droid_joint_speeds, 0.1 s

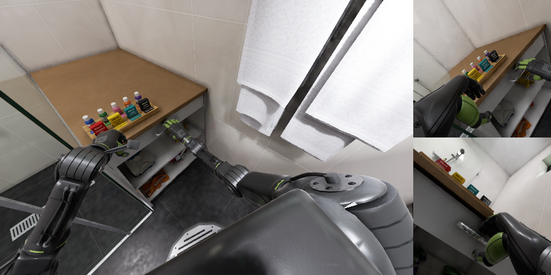R joints 31 1 -18 40 -13 34 21, 679 -59 733, 83 37 -42, 38 19 90, 44, tips 15 17 124, 21 76 125, 4 76 125, -12 76 122, -28 79 109. L joints 33 27 -36 125 9 -88 47, 505 121 882, 31 -8 -95, -95 0 -31, 41, tips 15 -19 124, 21 -75 126, 4 -75 126, -12 -76 122, -27 -77 109. Torso joints 345. Base. Head -25 50. Camera 92 -32 1310, 58 -27 -77, -42 -91 0

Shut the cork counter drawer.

[-0.25, 0.12, -0.04, 0.49, 0.01, -0.22, 0.12, 0.54, 0.000, 0.000, 0.000, 0.000, 0.000, 0.000, 0.000, 0.000, 0.000, 0.000, 0.000, 0.000, 0.000, 0.000, 0.000, 0.00, 0.00, 0.00, 0.00, 0.00, 0.00, 0.00, 0.58, 0.000, 0.000, 0.000, 0.000, 0.000, 0.000, 0.000, 0.000, 0.000, 0.000, 0.000, 0.000, 0.000, 0.000, 0.000, 0.000, 0.000, 0.000, 0.00, 0.00, 0.00]
